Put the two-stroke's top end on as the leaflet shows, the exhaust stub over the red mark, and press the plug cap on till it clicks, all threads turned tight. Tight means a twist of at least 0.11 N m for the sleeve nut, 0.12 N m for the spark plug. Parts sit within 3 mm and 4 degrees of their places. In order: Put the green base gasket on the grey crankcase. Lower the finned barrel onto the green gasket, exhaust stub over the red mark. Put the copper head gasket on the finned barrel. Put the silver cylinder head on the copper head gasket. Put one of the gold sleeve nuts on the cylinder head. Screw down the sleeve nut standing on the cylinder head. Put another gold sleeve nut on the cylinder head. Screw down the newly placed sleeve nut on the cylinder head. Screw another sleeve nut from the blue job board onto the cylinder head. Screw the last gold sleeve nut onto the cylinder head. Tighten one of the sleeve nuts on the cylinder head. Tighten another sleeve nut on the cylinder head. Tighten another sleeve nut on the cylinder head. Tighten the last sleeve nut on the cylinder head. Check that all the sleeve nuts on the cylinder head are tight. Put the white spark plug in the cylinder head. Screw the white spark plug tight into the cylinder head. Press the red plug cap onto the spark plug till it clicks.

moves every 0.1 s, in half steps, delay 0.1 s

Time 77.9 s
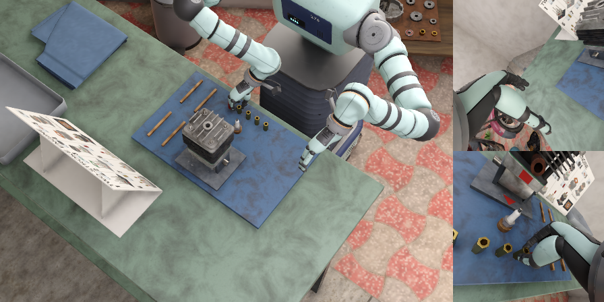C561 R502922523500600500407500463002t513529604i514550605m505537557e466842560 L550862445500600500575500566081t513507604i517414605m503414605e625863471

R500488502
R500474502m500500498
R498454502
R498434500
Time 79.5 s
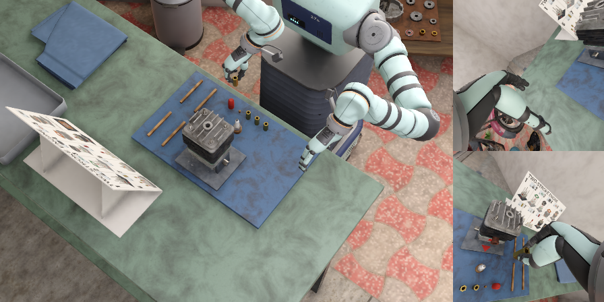C561 R497859503501600501407501463003t513529604i513551605m505538553e476809574 L551862445500600500575500566081t513507604i517414605m503414605e625863471

R460494410e522534446
R458502410e526542440
R458506410e534546440
R460506412e544554434
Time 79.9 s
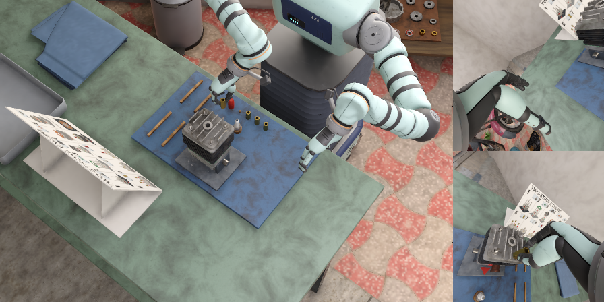C561 R489859485501600501407501463003t513529604i513551605m505538553e481814565 L550862445500600500575500566081t513507604i517414605m503414605e625863471

R464510422
R472520440
R482526462
R492526484
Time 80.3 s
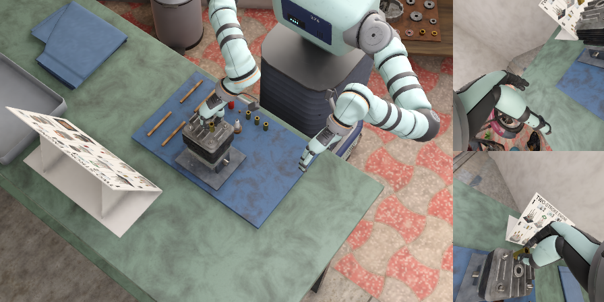C561 R482862469501600501407501463003t513529604i513551605m505538553e491825553 L551862445500600500575500566081t513507604i517414605m503414605e625863471

R498520500
hold
hold
R500498504
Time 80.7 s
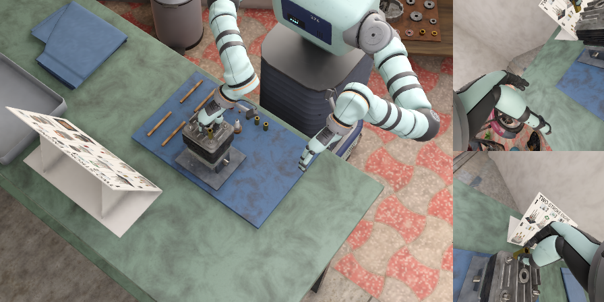C561 R481865467500600500407500463003t513529604i513551605m505538553e491828551 L551862445500600500575500566081t513507604i517414605m503414605e625863471

hold
R500500504
R502504506500500502500
R502508508
R500508508498500502500
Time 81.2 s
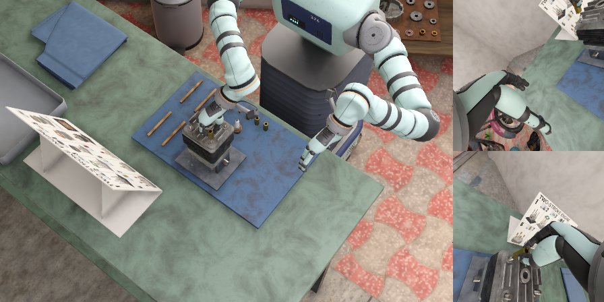C561 R482867467499600500407500463003t513529604i513551605m505538553e491828551 L551862445500600500575500566081t513507604i517414605m503414605e625863471

R500508506
R500508506
R500508504
R500506504
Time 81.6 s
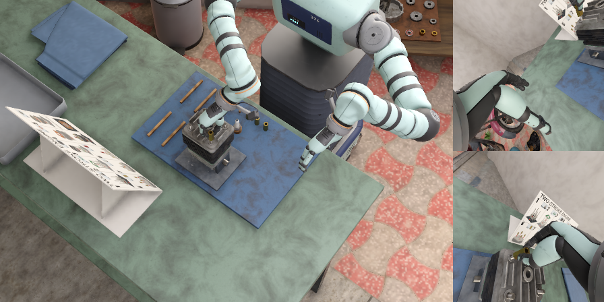C561 R482869467499600499407499463003t513529604i513551605m505538553e489829551 L550862445500600500575500566081t513507604i517414605m503414605e625863471

R502508504
R500508506
R500508506
R500504504
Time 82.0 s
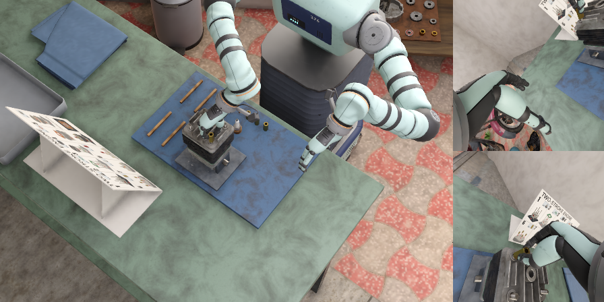C561 R482872468499600499407499463002t513529604i513551605m505538553e489830551 L550862445500600500575500566081t513507604i517414605m503414605e625863471

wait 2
Rt501506498i501494498m500500501
Rt500497500i500502500m500500502
R500498504t500495500i501504500
Rt496496500i503503500m500500502
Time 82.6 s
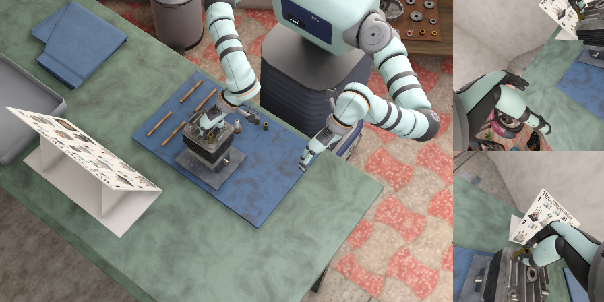C561 R482872467499600499407499463005t513528604i513553605m505538554e489830551 L550862445500600500575500566081t513507604i517414605m503414605e625863471

Rt492500500i507500500m500500502
Rt490504500i510497500
Rt491505500i508495500m500500502
Rt497506500i503494500
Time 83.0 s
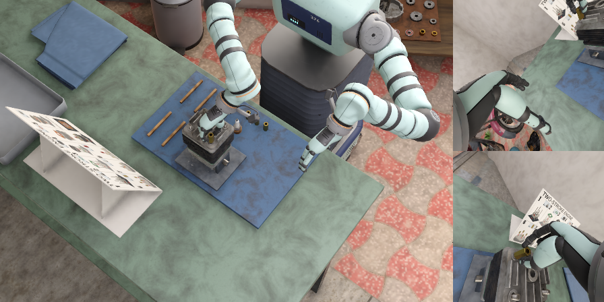C561 R482872467499600499407499463005t504527604i522553605m505538556e489830551 L551862445500600500575500566081t513507604i517414605m503414605e625863471

Rt504508499i498492498
Rt508510498i495490497
Rt509506499i496493498
Rm500500501
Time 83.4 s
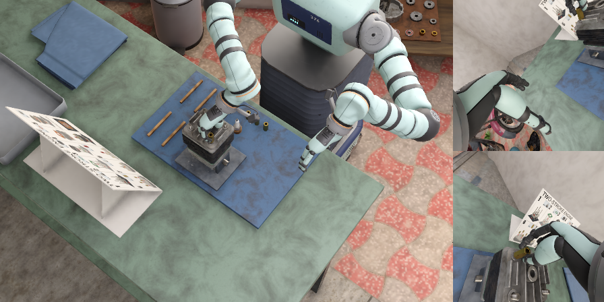C561 R482872468499600499407499463000t504533604i522546604m505538557e489830551 L551862445500600500575500566081t513507604i517414605m503414605e625863471

Ri496495498
Rt508506498
Rt508507498i496494497
Rt509508497i497493497
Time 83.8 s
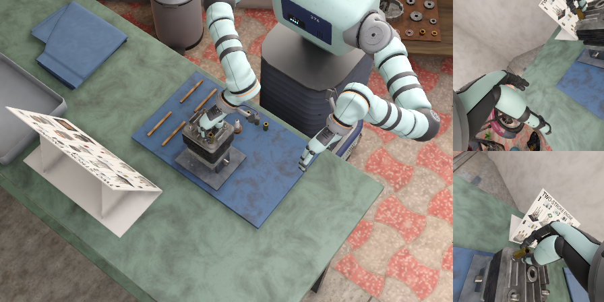C561 R482872467499600499407499463000t506531604i519548605m505538558e489830551 L551862445500600500575500566081t513507604i517414605m503414605e625863471

Ri497493497
Rt508509497i497492497
hold
Rt503500500i498500500
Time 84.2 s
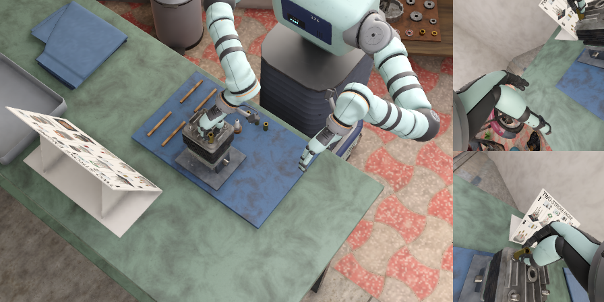C561 R482872467499600499407499463002t511529605i514551605m505538558e489830551 L550862445500600500575500566081t513507604i517414605m503414605e625863471

Rt502497500i499503500
Rt501496500i499504500
Rt499497499i502503499
Rt494499500i506501500
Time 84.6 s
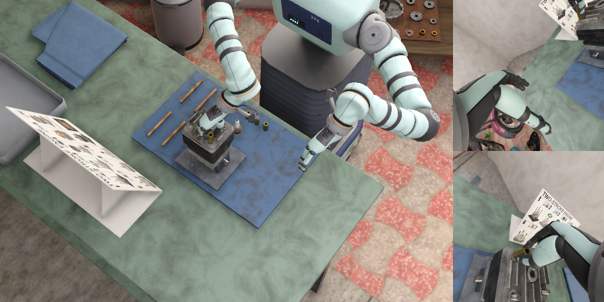C561 R482872467499600499407499463007t513526605i513554605m505538558e489830551 L551862445500600500575500566081t513507604i517414605m503414605e625863471

Rt490502500i510498500
Rt489505500i510495500
Rt494506499i505494499
Rt501508499i500493499
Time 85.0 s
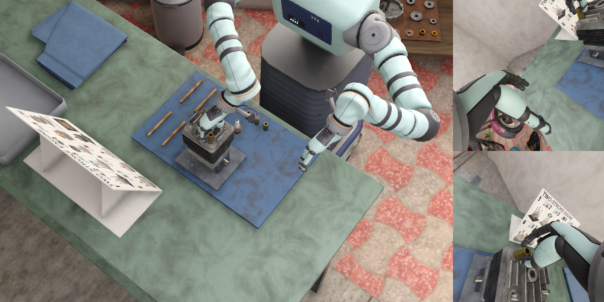C561 R482872467499600499407499463006t504527605i522553605m505538558e489830551 L551862445500600500575500566081t513507604i517414605m503414605e625863471

Rt506510499i495491498
Rt508509499i495491498
Rt508506499i496494498
Rt508505499i497495498
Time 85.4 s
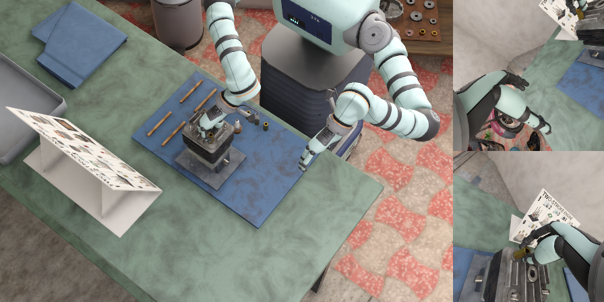C561 R482872467499600499407499463000t504533604i521547605m505538558e489830551 L551862445500600500575500566081t513507604i517414605m503414605e625863471

Rt508506498
Rt509507498i497494497
Ri496494497
Rt508508497i496493497
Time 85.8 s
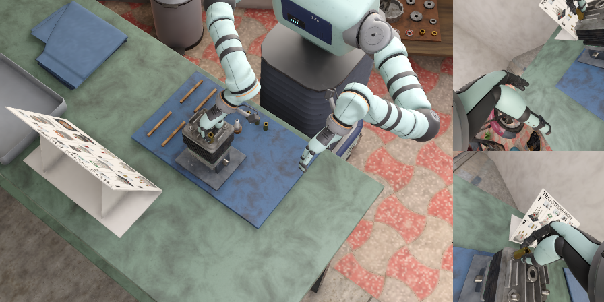C561 R482872467499600499407499463000t506531604i519549605m505538558e489830551 L550862445500600500575500566081t513507604i517414605m503414605e625863471

Rt508509497i497492497
hold
hold
Rt503498500i499502500
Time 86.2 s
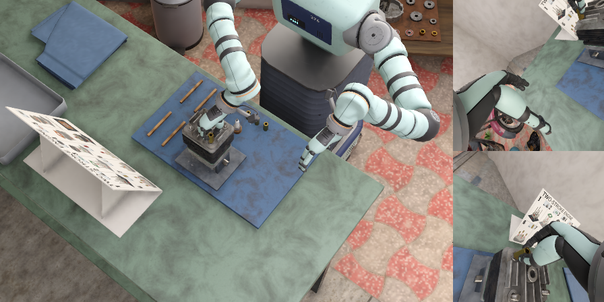C561 R482872467499600499407499463002t511529605i514551605m505538558e489830551 L550862445500600500575500566081t513507604i517414605m503414605e625863471

Rt502496500i499505500
Rt501496499
Rt496498499i504502499
Rt491501500i508499500
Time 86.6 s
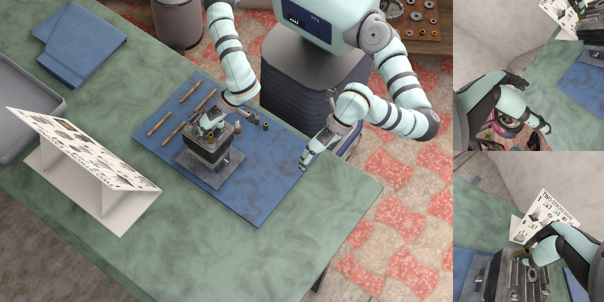C561 R482872467499600499407499463008t514526604i513555605m505538558e489830551 L551862445500600500575500566081t513507604i517414605m503414605e625863471

Rt488504500i510496500
Rt492506500i508494500
Rt498507499i502493499
Rt505509499i497491498
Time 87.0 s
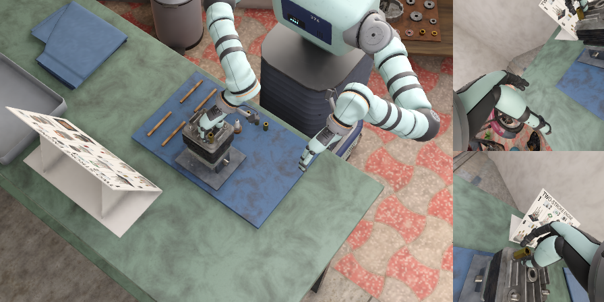C561 R482872467499600499407499463004t502528604i523552605m505538558e489830551 L551862445500600500575500566081t513507604i517414605m503414605e625863471

Rt508510499i495490498
Rt508506500i496494499
R500498504t508505499
Ri496495497
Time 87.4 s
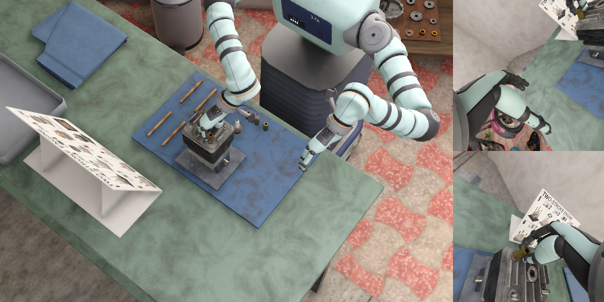C561 R482872467499600499407499463000t505532605i521547605m505538558e489830551 L551862445500600500575500566081t513507604i517414605m503414605e625863471

Rt508506498
Rt508507498i496494497
Rt509508497
Ri497492497
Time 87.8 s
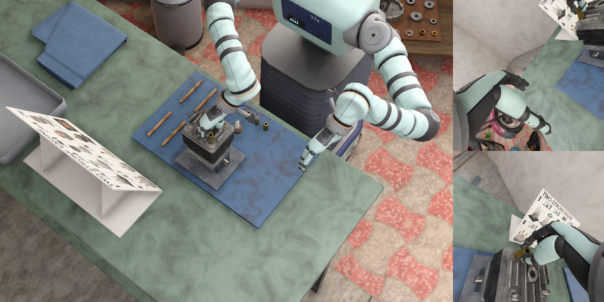C561 R482872467499600499407499463001t507530605i517550605m505538558e489830551 L550862445500600500575500566081t513507604i517414605m503414605e625863471

Rt508509497
hold
Rt503499500i499501500
Rt502496500i499504500
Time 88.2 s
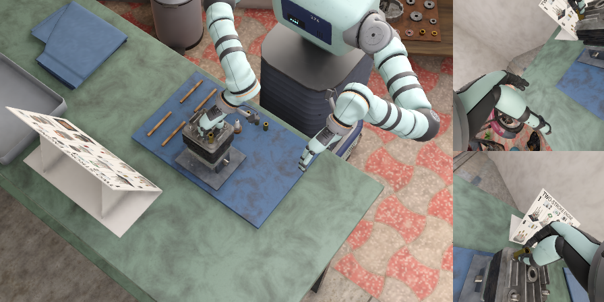C561 R482872467499600499407499463002t512529605i514551605m505538558e489830551 L550862445500600500575500566081t513507604i517414605m503414605e625863471

Rt501496499i499504499
Rt498497499i502503499
Rt492500500i506500500
Rt489503500i510497500
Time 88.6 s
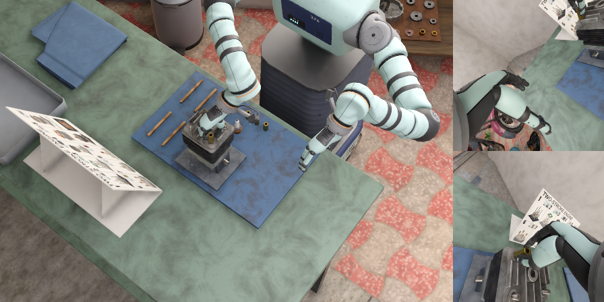C561 R482872467499600499407499463008t513526604i514555604m505538558e489830551 L551862445500600500575500566081t513507604i517414605m503414605e625863471

Rt489505500i509495500
Rt496506500i505494500
Rt503508499i499492499
Rt508510499i495490498
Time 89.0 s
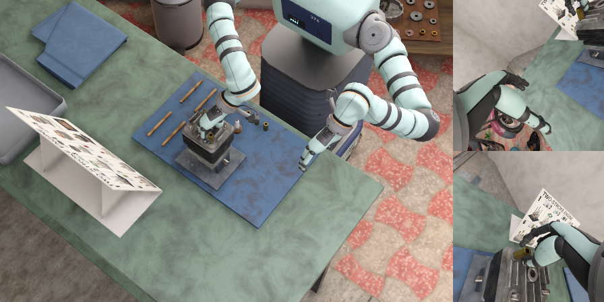C561 R482872467499600499407499463001t502530604i524550605m505538558e489830551 L551862445500600500575500566081t513507604i517414605m503414605e625863471

Rt509507499
Ri496495498
hold
Rt508506498i497494497
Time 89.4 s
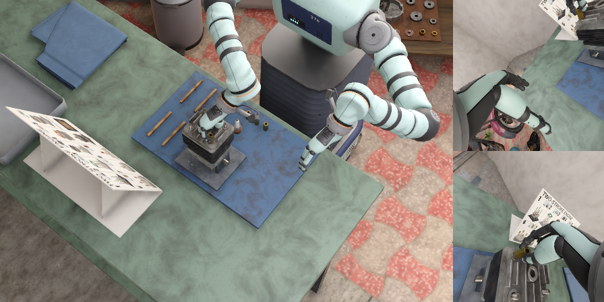C561 R482872467499600499407499463000t505532605i520548605m505538558e489830551 L551862445500600500575500566081t513507604i517414605m503414605e625863471

Ri497494497
Rt508508497i496494497
Rt508508497i496493497
Rt508509497i497492497
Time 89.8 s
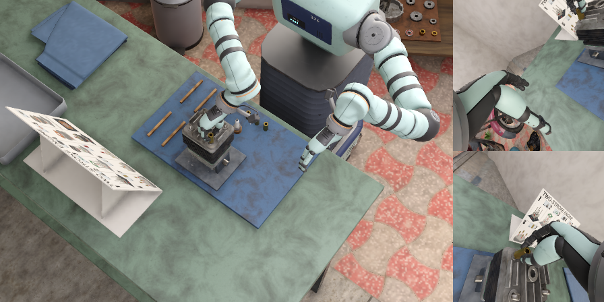C561 R482872467499600499407499463001t508530604i517550605m505538558e489830551 L550862445500600500575500566081t513507604i517414605m503414605e625863471

hold
Rt503500500i498500500
Rt502498500i499502500
Rt502496500i499504500
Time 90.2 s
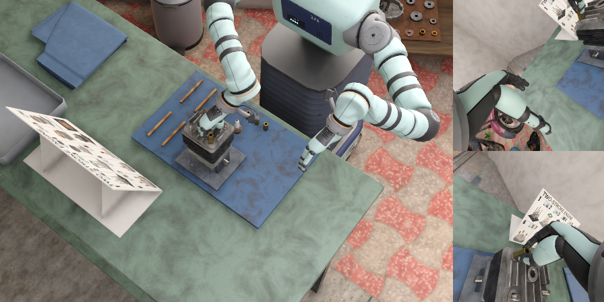C561 R482872467499600499407499463003t512529605i513551605m505538558e489830551 L550862445500600500575500566081t513507604i517414605m503414605e625863471

Rt500496499i501503499
Rt495498500i505502500
Rt490502500i509498500
Rt489505500i510496500
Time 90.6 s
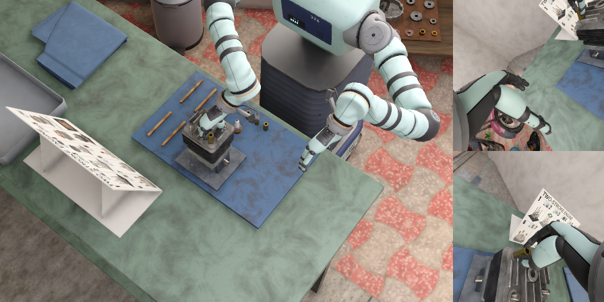C561 R482872467499600499407499463009t511525604i516555605m505538558e489830551 L551862445500600500575500566081t513507604i517414605m503414605e625863471

Rt493506500i507494500
Rt500507499i501493499
Rt505509499i496491498
Rt508510498i495490497
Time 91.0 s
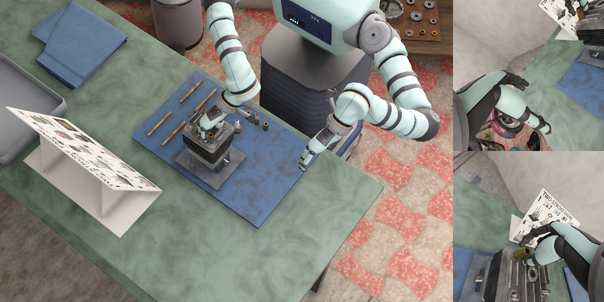C561 R482872467499600499407499463000t503531605i524549605m505538558e489830551 L550862445500600500575500566081t513507604i517414605m503414605e625863471

Rt508506499i496494498
hold
Rt508506499i496495498
Rt508507498
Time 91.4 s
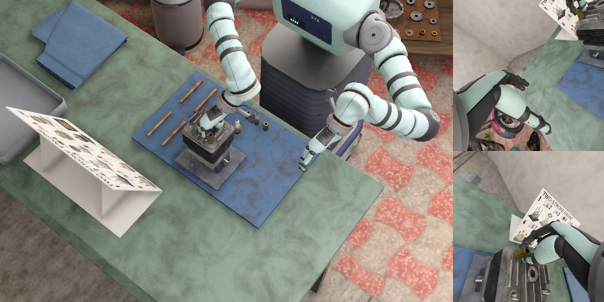C561 R482872467499600499407499463000t505532604i521547605m505538558e489830551 L551862445500600500575500566081t513507604i517414605m503414605e625863471

Rt508507497i496494497
Rt509508497
Ri497492497
Rt507509497
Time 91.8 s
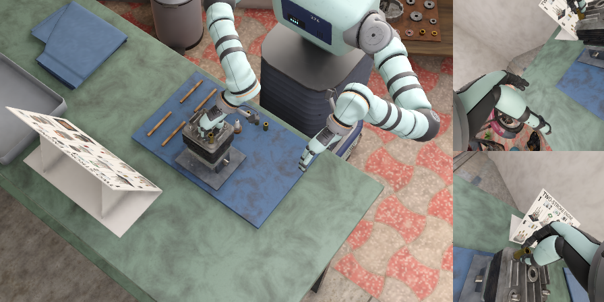C561 R482872467499600499407499463001t509530604i517550605m505538558e489830551 L550862445500600500575500566081t513507604i517414605m503414605e625863471

hold
Rt502499500i498501500
Rt502496500i499504500
Rt501496500i499504500
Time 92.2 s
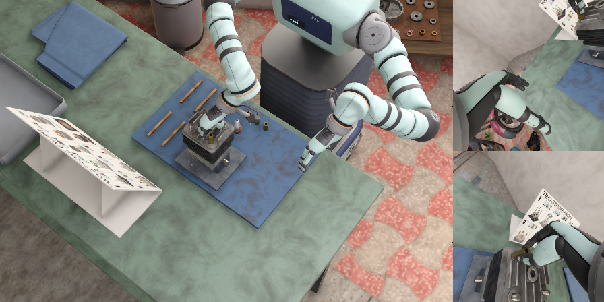C561 R482872467499600499407499463004t513528605i513552605m505538558e489830551 L550862445500600500575500566081t513507604i517414605m503414605e625863471

Rt497497499i503503499
Rt492500500i508500500
Rt489504500i510497500
Rt490505500i508495500
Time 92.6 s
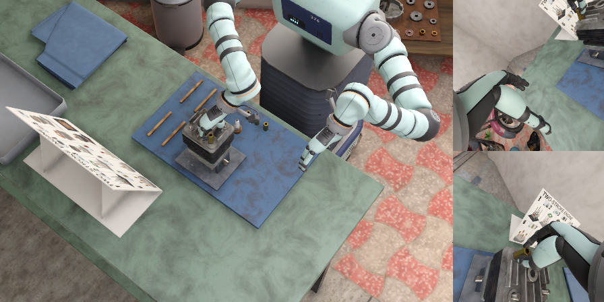C561 R482872467499600499407499463009t510525604i516555605m505538558e489830551 L551862445500600500575500566081t513507604i517414605m503414605e625863471

Rt497507499i503493499
Rt504509499i498491498
Rt508510499i495490498
Rt509506499i496494498
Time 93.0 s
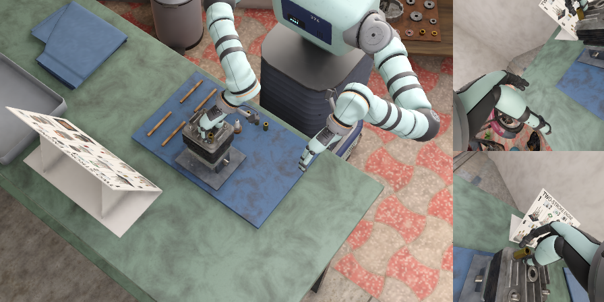C561 R482872467499600499407499463000t503532604i523548604m505538558e489830551 L550862445500600500575500566081t513507604i517414605m503414605e625863471

hold
Ri497495498
Rt508506498i497494498
R500498504t508507498i496494498
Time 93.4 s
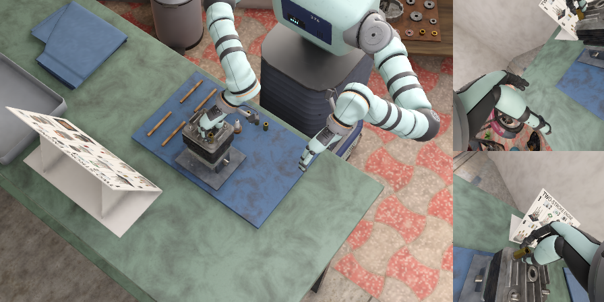C561 R482872467499600499407499463000t506531604i520548605m505538558e489830551 L550862445500600500575500566081t513507604i517414605m503414605e625863471

Rt508508497i496493497
Rt508508497
Ri497492497
Rt507510497
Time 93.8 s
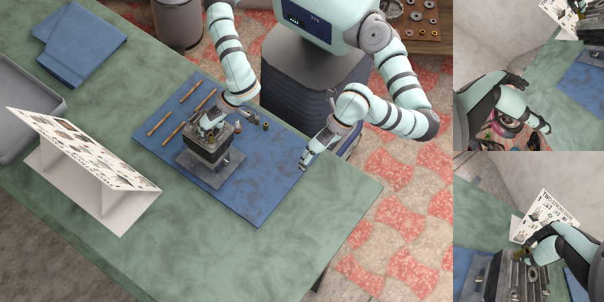C561 R482872467499600499407499463002t510529604i515550605m505538558e489830551 L550862445500600500575500566081t513507604i517414605m503414605e625863471

Rt503500500i498500500
Rt502497500i500503500
Rt501496500i499504500
Rt499497499i502503499
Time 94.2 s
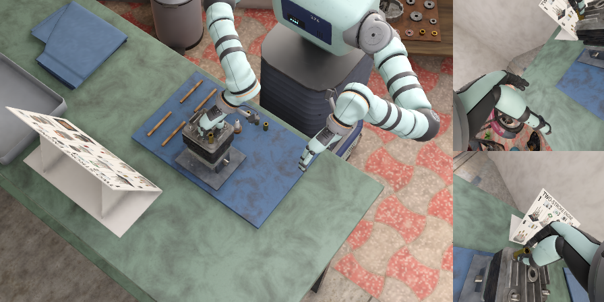C561 R482872467499600499407499463005t513527605i513553605m505538558e489830551 L551862445500600500575500566081t513507604i517414605m503414605e625863471

Rt494499500i506501500
Rt490502500i510498500
Rt489505500i510495500
Rt494506499i505494499
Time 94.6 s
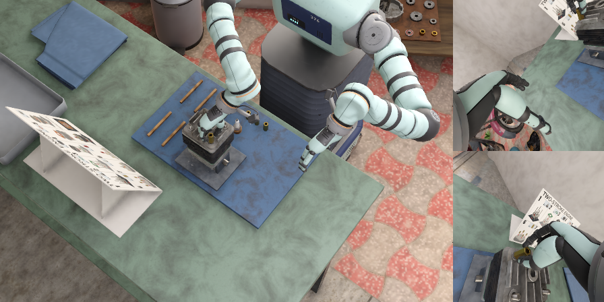C561 R482872467499600499407499463007t506526605i521554605m505538558e489830551 L551862445500600500575500566081t513507604i517414605m503414605e625863471

Rt500508499i499493498
Rt506509499i495491498
Rt508509499i495491498
Rt508506500i497494499
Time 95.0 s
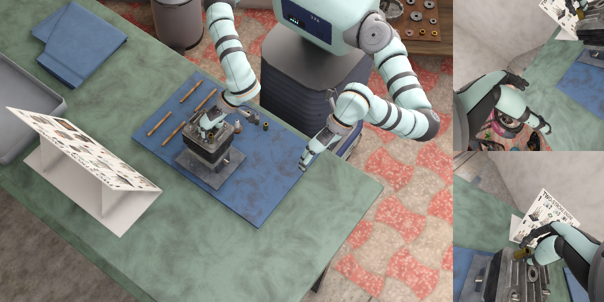C561 R482872467499600499407499463000t504533604i521547604m505538558e489830551 L551862445500600500575500566081t513507604i517414605m503414605e625863471

Rt508505499i497495498
Rt508506498
Rt508506498i496494497
Rt508507497
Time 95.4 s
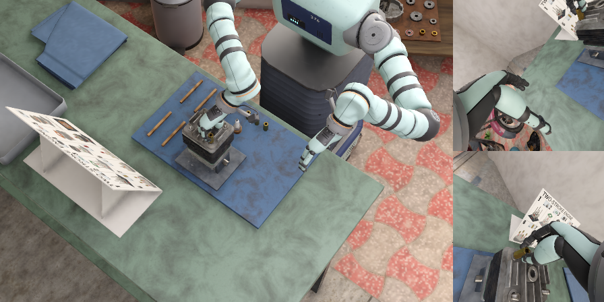C561 R482872467499600499407499463000t506531605i520548605m505538558e489830551 L551862445500600500575500566081t513507604i517414605m503414605e625863471

Rt509508497i497493497
Ri497492497
hold
Rt506510497
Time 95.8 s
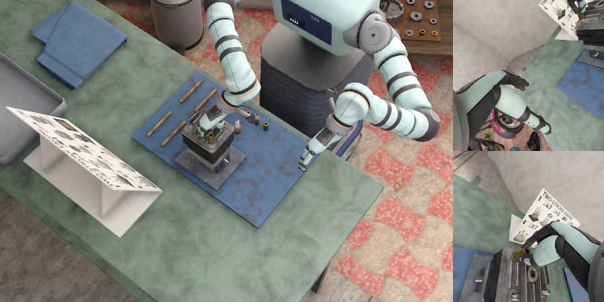C561 R482872467499600499407499463002t510530604i515550605m505538558e489830551 L550862445500600500575500566081t513507604i517414605m503414605e625863471

Rt502498500i499502500
Rt502496500i500505500
Rt500496500
Rt496497500i504502500
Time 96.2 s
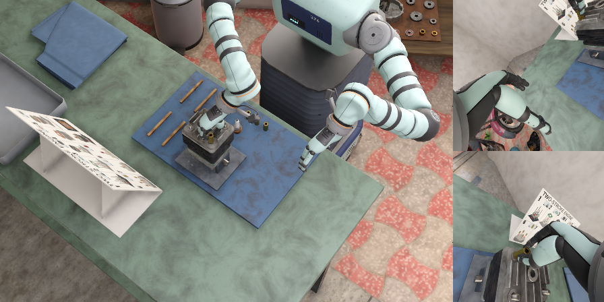C561 R482872467499600499407499463005t513527605i513553605m505538558e489830551 L550862445500600500575500566081t513507604i517414605m503414605e625863471

Rt491501500i508499500
Rt489504500i510496500
Rt492506499i508494499
Rt498507499i502493499
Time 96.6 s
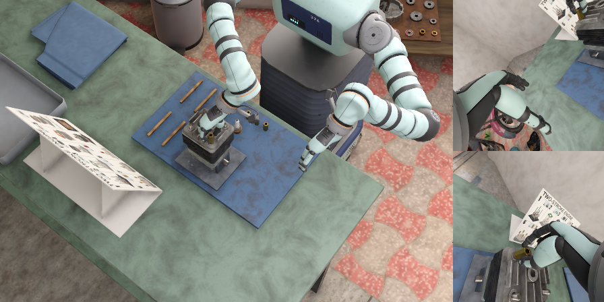C561 R482872467499600499407499463005t504527605i522553605m505538558e489830551 L551862445500600500575500566081t513507604i517414605m503414605e625863471

Rt504509499i497491498
Rt508510499i495490498
Rt508506500i496494499
Rt508505499
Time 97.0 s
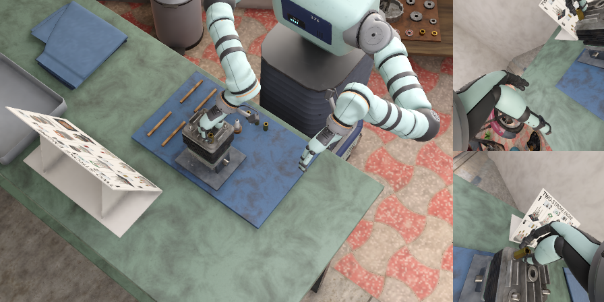C561 R482872467499600499407499463000t504533604i521547605m505538558e489830551 L551862445500600500575500566081t513507604i517414605m503414605e625863471

Ri497495497
Rt508506498i496494497
Rt508507497
Rt508508497i496493497
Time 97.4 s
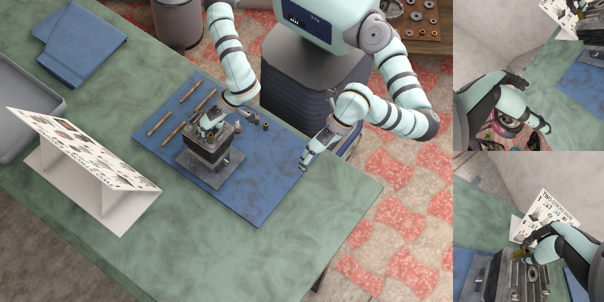C561 R482872467499600499407499463000t506531605i519548605m505538558e489830551 L550862445500600500575500566081t513507604i517414605m503414605e625863471

Rt508509497
R500498506t508509497i498492497
hold
Rt503499500i498501500
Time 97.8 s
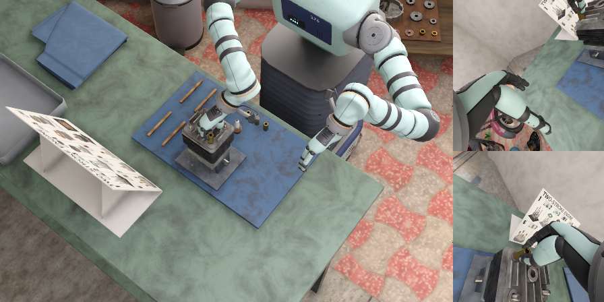C561 R482872467499600499407499463002t512529605i514551605m505538558e488830551 L550862445500600500575500566081t513507604i517414605m503414605e625863471

Rt502496500i499504500
Rt501496500i499504500
Rt498497499i502503499
Rt492500500i506500500
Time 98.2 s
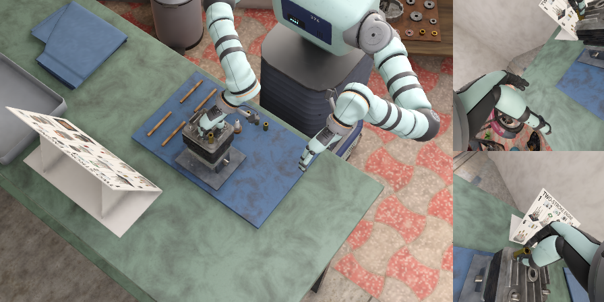C561 R482872468499600499407499463007t514526605i513554605m505538558e488830551 L551862445500600500575500566081t513507604i517414605m503414605e625863471

Rt489503500i510497500
Rt490505500i510495500
Rt496506499i505494499
Rt502508499i498492499
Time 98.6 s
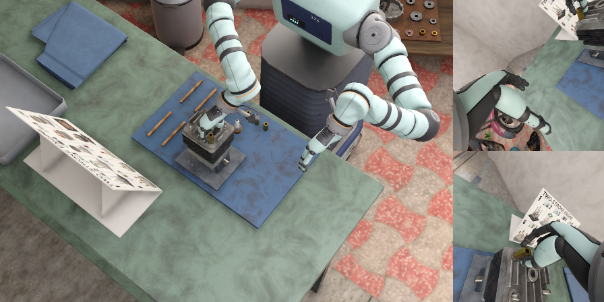C561 R482872468499600499407499463005t503527605i523552605m505538558e488830551 L551862445500600500575500566081t513507604i517414605m503414605e625863471

Rt507510499i495490498
Rt509507499i495493498
hold
hold
